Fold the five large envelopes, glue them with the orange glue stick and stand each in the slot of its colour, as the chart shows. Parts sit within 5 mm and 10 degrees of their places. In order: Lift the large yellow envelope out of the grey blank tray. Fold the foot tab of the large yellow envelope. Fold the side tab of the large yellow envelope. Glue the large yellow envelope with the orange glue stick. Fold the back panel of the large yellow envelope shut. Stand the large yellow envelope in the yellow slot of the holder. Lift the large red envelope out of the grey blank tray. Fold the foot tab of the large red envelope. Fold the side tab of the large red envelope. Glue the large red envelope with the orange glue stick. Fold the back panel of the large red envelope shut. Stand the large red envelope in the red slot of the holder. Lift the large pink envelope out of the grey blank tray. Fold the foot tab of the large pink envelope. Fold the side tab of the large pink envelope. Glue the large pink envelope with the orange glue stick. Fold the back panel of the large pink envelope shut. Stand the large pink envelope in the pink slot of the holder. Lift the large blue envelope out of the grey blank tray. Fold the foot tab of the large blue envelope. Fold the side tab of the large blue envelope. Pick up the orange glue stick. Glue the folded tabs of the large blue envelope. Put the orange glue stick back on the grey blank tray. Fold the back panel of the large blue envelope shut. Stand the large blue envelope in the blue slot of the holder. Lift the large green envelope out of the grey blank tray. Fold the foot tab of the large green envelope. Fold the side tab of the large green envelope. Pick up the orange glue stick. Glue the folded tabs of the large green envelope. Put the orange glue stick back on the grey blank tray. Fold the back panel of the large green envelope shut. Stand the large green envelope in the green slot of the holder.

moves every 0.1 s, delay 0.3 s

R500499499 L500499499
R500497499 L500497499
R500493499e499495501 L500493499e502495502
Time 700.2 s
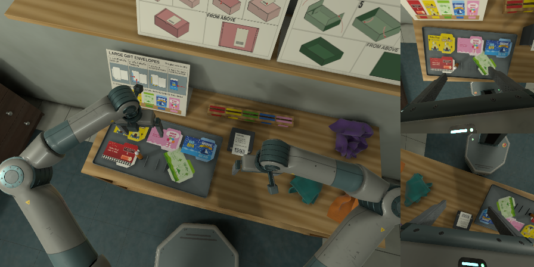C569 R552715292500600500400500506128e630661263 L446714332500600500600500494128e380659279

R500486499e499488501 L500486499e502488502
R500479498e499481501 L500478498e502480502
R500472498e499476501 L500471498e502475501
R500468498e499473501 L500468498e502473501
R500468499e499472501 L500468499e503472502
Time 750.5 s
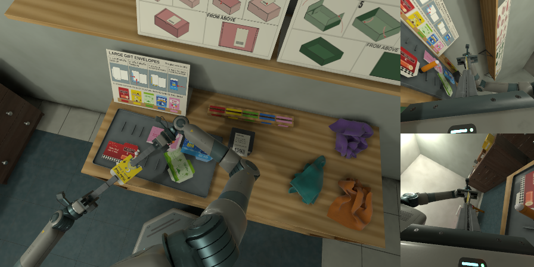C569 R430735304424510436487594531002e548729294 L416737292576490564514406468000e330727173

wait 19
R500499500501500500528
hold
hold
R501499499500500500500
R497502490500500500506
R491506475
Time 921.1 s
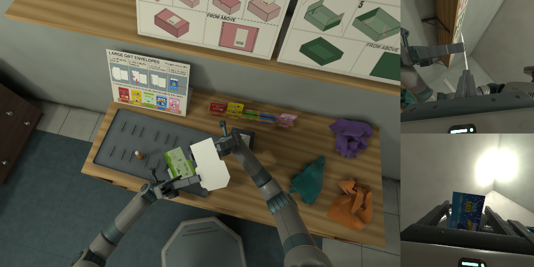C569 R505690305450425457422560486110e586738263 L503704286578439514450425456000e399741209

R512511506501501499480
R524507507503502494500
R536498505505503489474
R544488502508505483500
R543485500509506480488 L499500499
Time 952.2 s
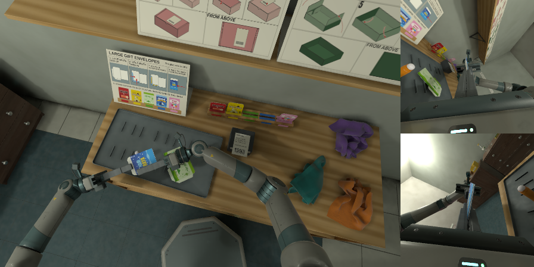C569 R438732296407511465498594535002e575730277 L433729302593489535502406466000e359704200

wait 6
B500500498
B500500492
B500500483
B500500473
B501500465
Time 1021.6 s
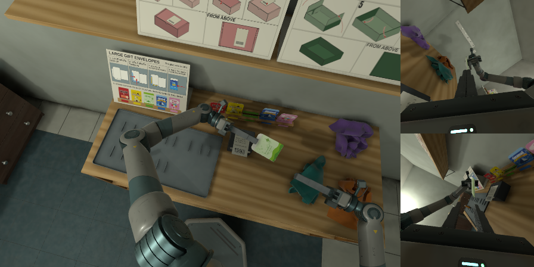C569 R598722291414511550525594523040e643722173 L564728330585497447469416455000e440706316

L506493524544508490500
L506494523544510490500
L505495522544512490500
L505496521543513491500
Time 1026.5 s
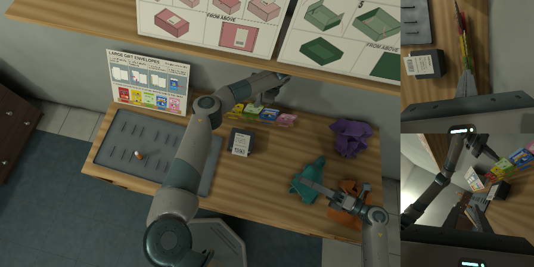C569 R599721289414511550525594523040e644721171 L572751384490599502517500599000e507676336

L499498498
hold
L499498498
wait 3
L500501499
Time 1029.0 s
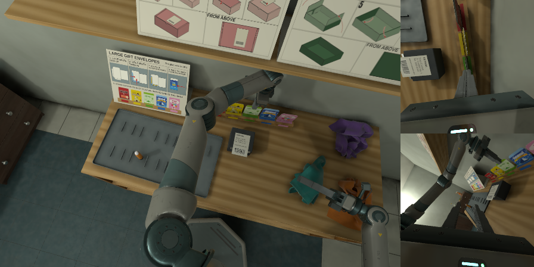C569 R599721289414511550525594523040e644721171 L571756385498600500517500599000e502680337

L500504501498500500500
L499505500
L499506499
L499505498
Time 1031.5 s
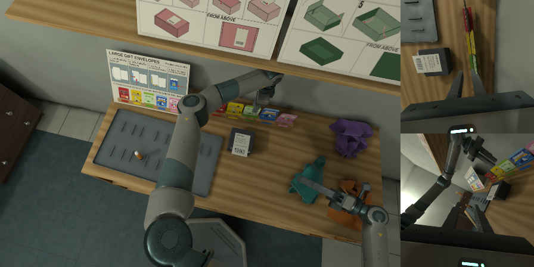C569 R599721289414511550525594523040e644721171 L569747376499600497517503599024e495678338

L483488429
L483489428
L483489427
L483490427
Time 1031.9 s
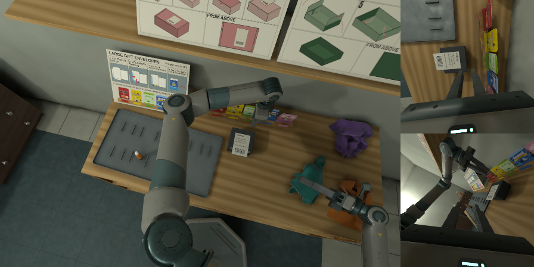C569 R599721289414511550525594523040e644721171 L564742356500600497517503599024e482679339

L484491430
L488493448
L493496469
L497498487
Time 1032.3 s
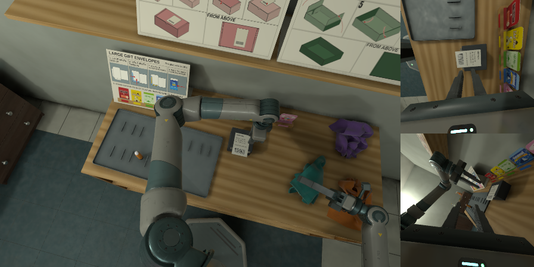C569 R599721289414511550525594523040e644721171 L559739333500600498517502599024e475681338

hold
hold
hold
hold
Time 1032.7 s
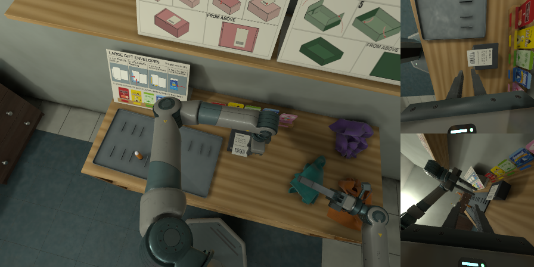C569 R599721289414511550525594523040e644721171 L556738323499600497517503599024e474682338

hold
hold
hold
hold
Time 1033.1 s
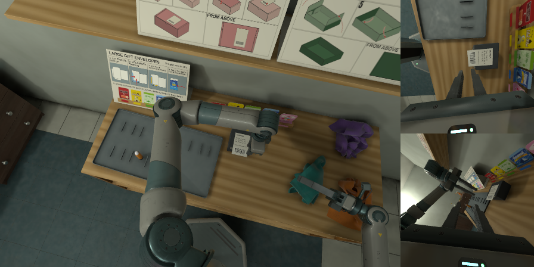C569 R599721289414511550525594523040e644721171 L556738323499600496517504598024e474682338

hold
hold
hold
hold
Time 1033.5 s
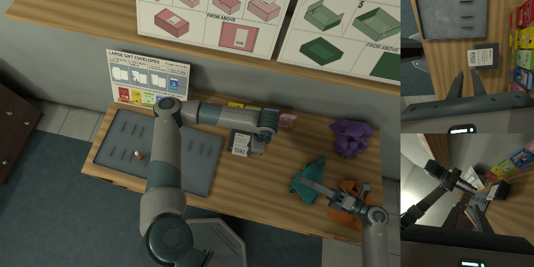C569 R599721289414511550525594523040e644721171 L556738323499600496517504598024e474682338

hold
hold
hold
hold
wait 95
done
